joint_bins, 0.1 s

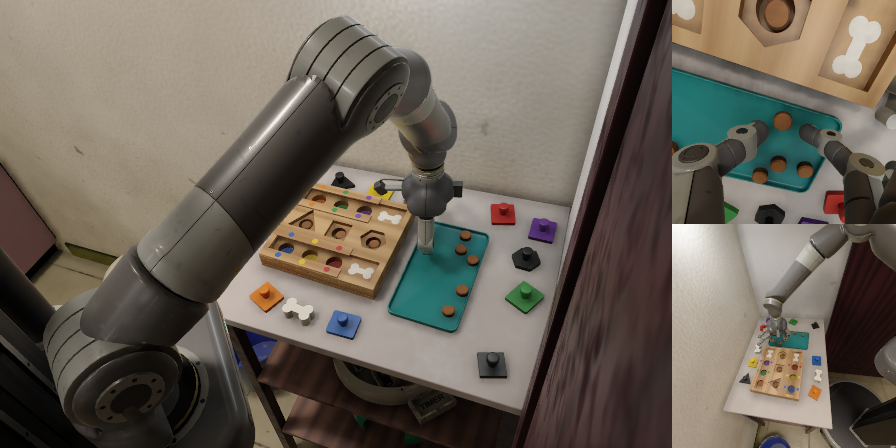R joints -12 57 24 89 -43 47 -21, 590 292 46, 0 0 -100, 52 85 0, 33, tips 0 -29 176, 30 124 157, 0 27 178, -30 124 158. Torso joints 882. Base. Camera 234 -392 914, 16 67 -72, 93 -36 -12

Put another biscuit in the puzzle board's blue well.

128 129 128 128 128 128 128 54 128 128 128 128 128 128 128 128 128 128 128 128 128 128 128 128
